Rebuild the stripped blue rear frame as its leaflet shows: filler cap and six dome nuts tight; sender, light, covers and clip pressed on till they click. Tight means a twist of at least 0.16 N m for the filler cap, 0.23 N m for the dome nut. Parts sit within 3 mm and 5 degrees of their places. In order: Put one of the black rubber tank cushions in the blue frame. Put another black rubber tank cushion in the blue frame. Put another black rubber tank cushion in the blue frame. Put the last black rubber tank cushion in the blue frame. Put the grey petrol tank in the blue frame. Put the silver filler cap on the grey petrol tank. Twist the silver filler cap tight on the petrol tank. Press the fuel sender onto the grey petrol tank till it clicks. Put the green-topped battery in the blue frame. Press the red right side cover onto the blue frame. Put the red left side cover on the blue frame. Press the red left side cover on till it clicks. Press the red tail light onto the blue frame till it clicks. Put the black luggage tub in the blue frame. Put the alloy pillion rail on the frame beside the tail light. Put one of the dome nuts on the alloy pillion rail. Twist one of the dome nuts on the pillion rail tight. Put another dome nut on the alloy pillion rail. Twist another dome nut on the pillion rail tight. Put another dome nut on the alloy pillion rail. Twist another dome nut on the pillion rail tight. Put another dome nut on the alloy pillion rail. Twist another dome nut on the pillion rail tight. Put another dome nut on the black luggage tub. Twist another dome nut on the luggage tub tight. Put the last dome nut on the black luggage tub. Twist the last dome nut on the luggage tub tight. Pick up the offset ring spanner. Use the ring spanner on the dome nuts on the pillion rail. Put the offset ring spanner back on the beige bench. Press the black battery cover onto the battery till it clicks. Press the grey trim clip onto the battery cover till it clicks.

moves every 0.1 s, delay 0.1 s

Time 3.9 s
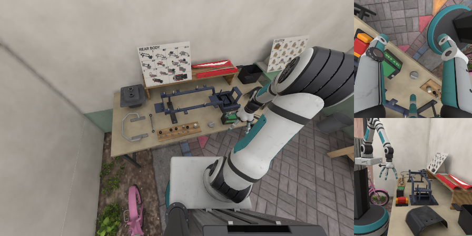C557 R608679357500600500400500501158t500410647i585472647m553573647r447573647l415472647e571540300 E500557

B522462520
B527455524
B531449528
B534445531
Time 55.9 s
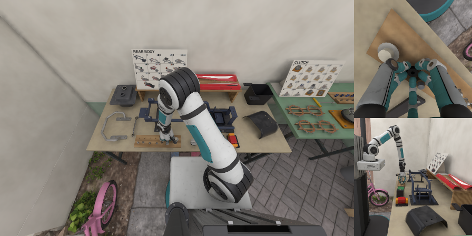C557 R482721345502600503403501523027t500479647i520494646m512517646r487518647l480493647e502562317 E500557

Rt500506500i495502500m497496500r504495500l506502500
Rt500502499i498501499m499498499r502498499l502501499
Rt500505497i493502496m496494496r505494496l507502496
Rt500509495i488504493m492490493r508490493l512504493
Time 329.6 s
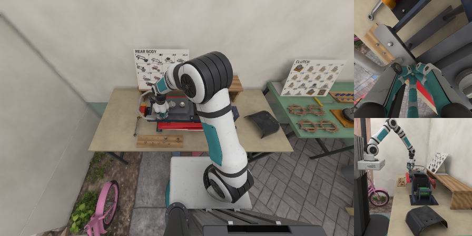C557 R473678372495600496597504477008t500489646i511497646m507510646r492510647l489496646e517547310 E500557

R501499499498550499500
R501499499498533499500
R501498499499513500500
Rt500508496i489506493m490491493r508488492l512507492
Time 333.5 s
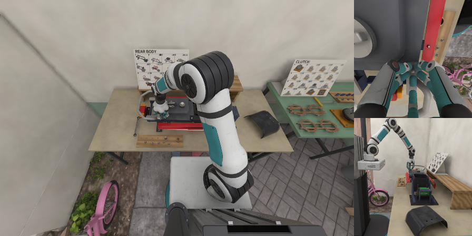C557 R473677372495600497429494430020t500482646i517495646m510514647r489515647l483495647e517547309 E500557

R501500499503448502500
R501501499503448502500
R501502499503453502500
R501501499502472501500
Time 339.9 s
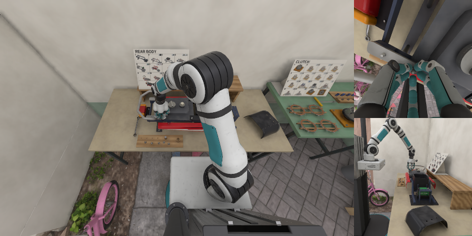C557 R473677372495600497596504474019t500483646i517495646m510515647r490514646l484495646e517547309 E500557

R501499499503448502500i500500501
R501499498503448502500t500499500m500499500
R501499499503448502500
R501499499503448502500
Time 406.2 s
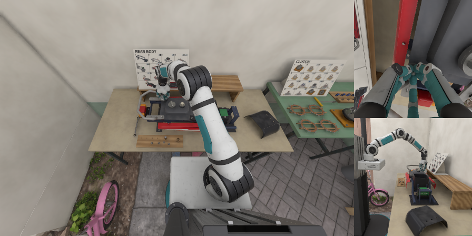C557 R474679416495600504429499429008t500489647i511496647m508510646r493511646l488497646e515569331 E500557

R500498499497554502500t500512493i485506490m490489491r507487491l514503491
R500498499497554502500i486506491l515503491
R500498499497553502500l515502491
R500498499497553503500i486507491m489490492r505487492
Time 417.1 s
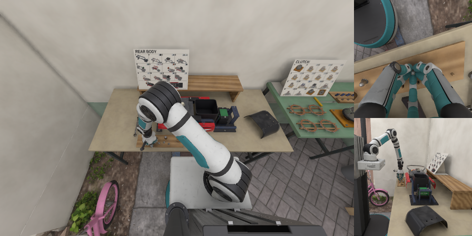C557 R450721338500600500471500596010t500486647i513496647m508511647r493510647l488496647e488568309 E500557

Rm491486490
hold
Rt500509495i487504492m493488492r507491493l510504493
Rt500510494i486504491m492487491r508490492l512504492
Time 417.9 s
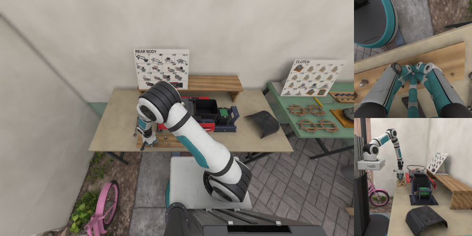C557 R451720338500600500470500595007t500488646i512496646m507510646r493509646l490496645e489567308 E500557

R501448503500492500500
R501441505499489500500
R501437505499487500500
R501436506499486499500i485505490m492485490l511505493
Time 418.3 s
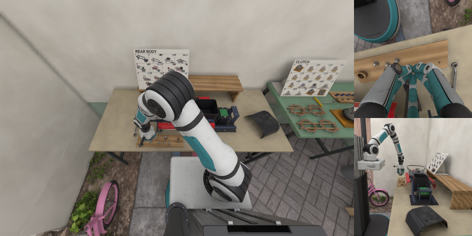C557 R451700339499600500460500592007t500488646i512496646m507510646r493509646l490496645e498554302 E500557

R501436506499486499500
R501439507498484500500
R501443508498482500500
R501454510498479500500
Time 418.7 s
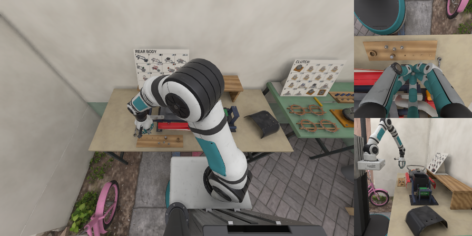C557 R451673342500600498441501581007t500488646i512496646m507510646r493509646l489497645e510542294 E500557

R501468512498474501500
R502482515498468501500
R502492517498464502500
R502498517497462502500t500511494i485504491r509490493l510504494
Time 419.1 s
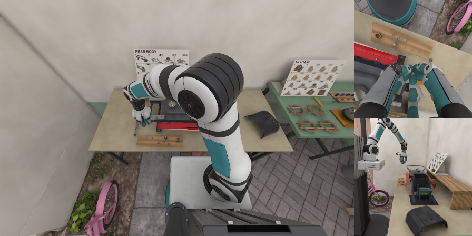C557 R451659347500600495415502553007t500488646i512496646m507510646r493509646l489497645e514540293 E500557

R502499518497461502500
R502499518498461503500
R502499517498461504500
R502499517498461504500
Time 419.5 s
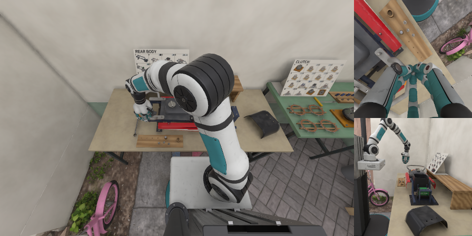C557 R452658355500600491400500498007t500488646i512496646m507510646r494509646l489497646e513543298 E500557

R502499517498461504500
R502499517497461505500
R502499517497461506500
R502500518498462506500
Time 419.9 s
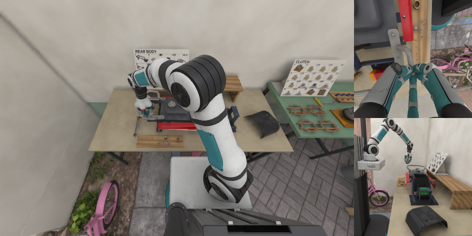C557 R452658364500599486422491439007t500488646i512496646m507510646r494509646l489497646e511547305 E500557

R502501517498462506500t500511493m492484489r508490492
R502503516498462506500
R502506515498462507500
R502509513498465507500
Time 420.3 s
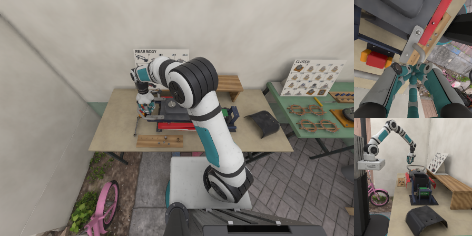C557 R453659370500599483461484409007t500488646i512496646m507510646r494509646l489497646e510551310 E500557

R502512510498471506500
R502514506499479504500
R502514501499488503500t500512493l509504495
R501512498500495502500
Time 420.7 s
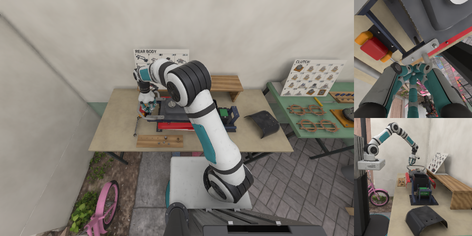C557 R453664375500598480504480402007t500488646i512496646m507509646r494509646l489497646e508556315 E500557

R501510497
R501506498
R501502498500500500500
hold
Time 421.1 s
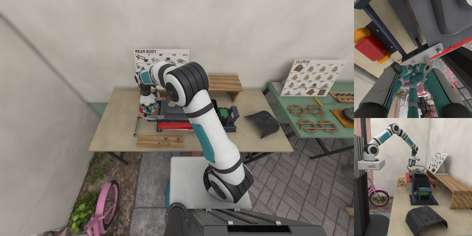C557 R453669374499598480509480402007t500488646i512496646m507510646r494509646l489497646e507557316 E500557

hold
hold
hold
R501508497
R502515494
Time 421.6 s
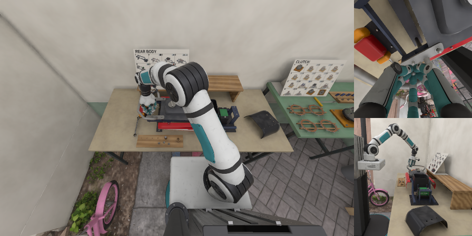C557 R453670374499598479509480402007t500488646i512496646m507510646r494509646l489497646e507558316 E500557

R501516494
R501510497
R501504498
hold
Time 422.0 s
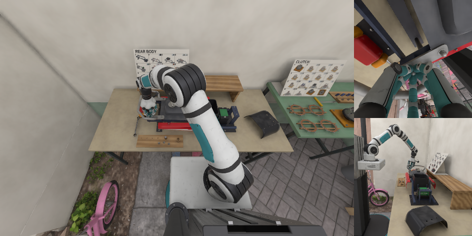C557 R453676373499598479509479403007t500488646i512496646m507510646r494509646l489497646e506559317 E500557

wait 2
R501499499
R501501499
R501504499
R500504499
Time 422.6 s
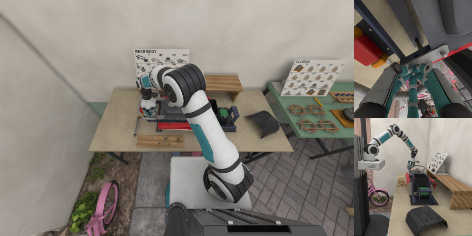C557 R453676373499598479509480403007t500488646i512496646m507510646r494509646l489497646e506559317 E500557

R500503499
Ri485505491m492483488l509503495
R501501499
hold
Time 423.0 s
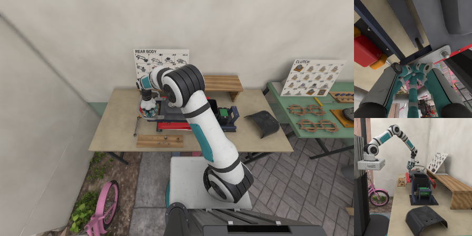C557 R453678373499598479509479403008t500489646i511495646m507510647r493510646l489498646e505560318 E500557

hold
hold
R501499499
Ri486507491r508488491l509501495
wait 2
R501499499
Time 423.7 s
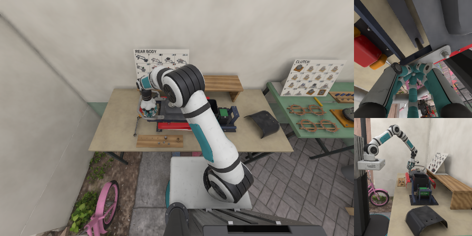C557 R453678372499598479509480403008t500489646i512496646m507510647r493510646l489497646e505560317 E500557

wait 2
Ri487507491m491482487r509489492
Rt500508496i491505495m494487492r506492495l506501497
R501499500500501500500t500502499i497501499m498496498r502498499l502500499
R501500500t500499500i500499500m501500500r500500499l499500500
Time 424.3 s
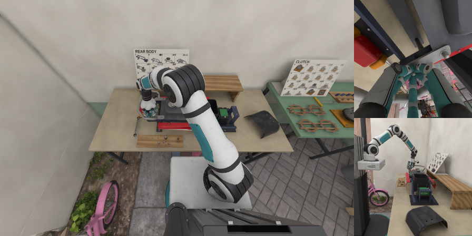C557 R453678372499598479509480402008t500489646i512496646m507510647r493509646l489497646e505560317 E500557

R501500500499501500500r500500499
Ri501500499m500500499r500500499
Rt500499499i501500499m501500499r499500499l499499499
R501499499498500500500t500497500i503499500m502501499r498502500l497499500
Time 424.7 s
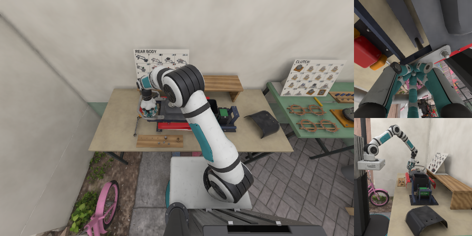C557 R453678373499598478507479403012t500488646i513495646m508513648r492512647l488497646e505561318 E500557

R501498499495499500500m502501499r498502499
R501497499491499500500l498499500
R501497499490499500500r499502500
R501498499490499500500r500501501
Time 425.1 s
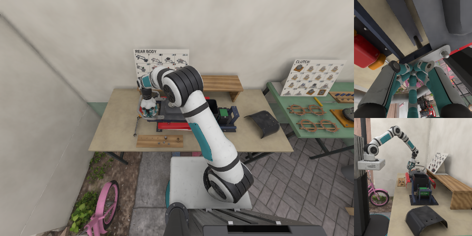C557 R453678372500596471508471405016t500485646i516495646m510514646r490513645l485496646e505563320 E500557

Rt500499500
R501499499l499499501
Rt500499500
hold
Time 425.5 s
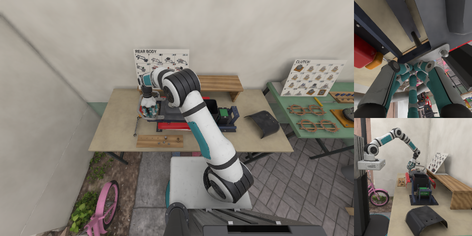C557 R453677372500593463509463408018t500484646i516494646m510514646r490514646l485495646e504567323 E500557

Rt500501500i498501500m499499500r501499500l501500500
Rt500504500i496502500m497496500r503496500l504502500
Ri496502500
Rt500504500i495502500m497496500r503496500l505502500
Rt500499500i500500499m497496500r503496500l505501500
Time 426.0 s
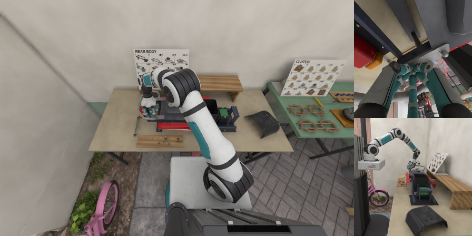C557 R453677372500593463509463407012t500486646i514496647m508512647r492511647l487496647e504567323 E500557

Rt500498500i500500499m500499500r503496500l501500500
Rt500503498i494502497m498497497r502497497l504501497
Rt500508497i488504495m494492494r505493494l510503494
Rt500511495i484505492m491489492r508489491l514505491
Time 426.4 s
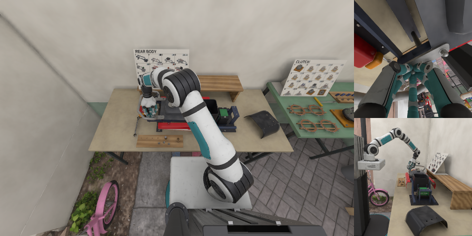C557 R453677372500593463509463407009t500486646i513496647m508510646r493509647l489496647e504567323 E500557

Rt500508496i487504493m494491494r506491494l511504493
R501499499500505498500l511503493
R501499499500522491500i487503492
R501499498500540485500t500508496i486503492r507491493l512504493
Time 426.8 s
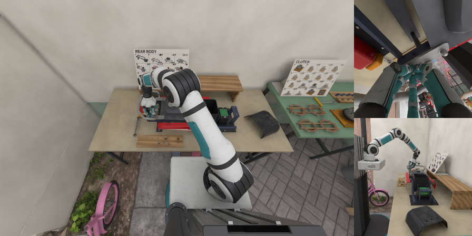C557 R453677372500593463502463407007t500487646i512497647m506509646r494508646l489497646e504567323 E500557

R501499498500548481500i485504491m494490494
R501499498499549480500t500510494i482505489m492489492r508489492l514504491
R501500498499549480500t500511494m491489492l515503491
R502500498500549480500i482507489m489490491r506489493l516501491
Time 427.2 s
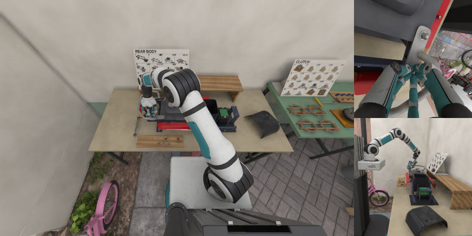C557 R453677372500593463434472431006t500487646i512496647m508508646r496509645l488499646e504567323 E500557

R502500497500549480500r504489493l516499491
R502500497499549480500i483506489l517498491
R502500497499550480500
R502501497499550480500i484506489m490491492r503489494l518497491
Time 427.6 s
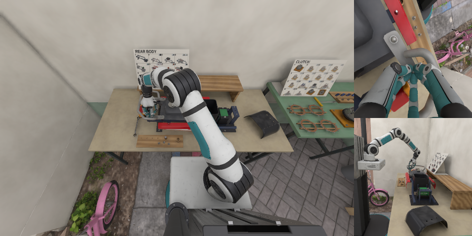C557 R453677372499593463400497494005t500488646i511496647m507508646r496508645l488498647e504567323 E500557

R501501497499549480500
R501501497499549480500
R502501497499549480500m492493494r504491495l518501489
R502501496499549480500
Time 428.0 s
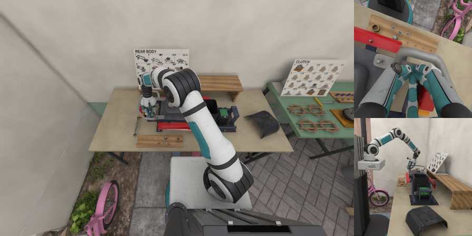C557 R453677373499593463432526568003t500488646i510498646m504506644r494507645l490495647e504567323 E500557

R502502496499549480500t500507496i489503494m496498499r503495497l512503493
R501503496499549480500t500504498i494501497m499500500r503497498l505503497
R502504496499550480500t500503498m499499499r503496497l505504497
R502504496500550480500i495501497m499498499r504494496
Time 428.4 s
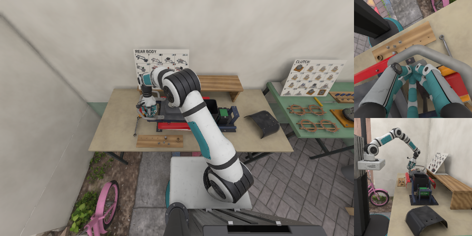C557 R453676373499593463504537593004t500489646i508498645m503508644r493508646l491497646e504567323 E500557

R502504496500549480500m500498499
R502504496499549480500r502494497l508502495
R501504496499549480500r502496498
R501504496500549480500
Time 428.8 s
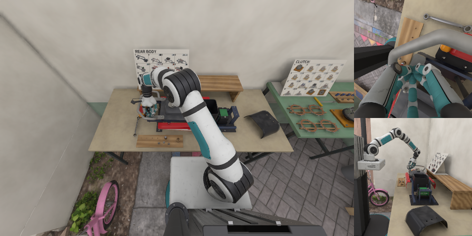C557 R453676373500593463566528570003t500489645i509497645m504508644r494507645l490498646e504567323 E500557

R501504496500549480500m500498500r504496497l508502496
R501504496500550480500
R501504496499550480500r504494495l507501496
R501504496499549481500i496503498m497495497r504494497
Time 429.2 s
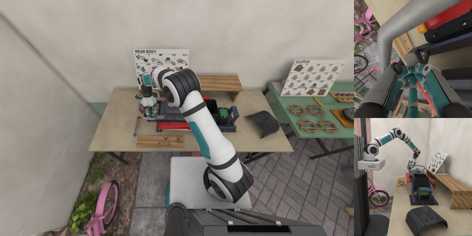C557 R453676373500593463600503506004t500490645i508496644m506508645r494509646l490498646e504567323 E500557

R501504496500549480500r503493497
R501504496500549480500l507500497
R501504496500538484500r502492496
R501504496499519492500i496504498l506501497
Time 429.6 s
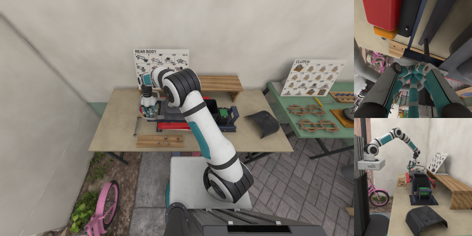C557 R453676373499593463577477440003t500490645i508496645m506507645r495509646l491498645e504567323 E500557

hold
hold
R501499499500500500500m496496497
Ri496505498r503494496
